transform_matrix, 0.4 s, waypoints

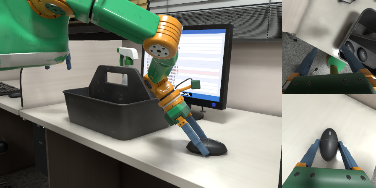R 416 -296 15, 29 -55 -78, -89 -46 0, 60. L 320 312 204, 22 14 -97, 56 -83 0, 80. Camera -232 -710 299, 69 70 -18, 72 -70 -1
right matrix: 0.365 -0.886 0.287 0.416 -0.691 -0.464 -0.554 -0.296 0.624 0.004 -0.782 0.015; gripper: 0.060
left matrix: 0.803 0.555 0.218 0.320 0.536 -0.832 0.143 0.312 0.260 0.002 -0.966 0.204; gripper: 0.080

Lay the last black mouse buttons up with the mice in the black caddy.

right matrix: 0.382 -0.880 0.282 0.406 -0.697 -0.475 -0.538 -0.264 0.608 0.009 -0.794 0.073; gripper: 0.054
left matrix: 0.803 0.555 0.218 0.320 0.536 -0.832 0.143 0.312 0.261 0.002 -0.965 0.204
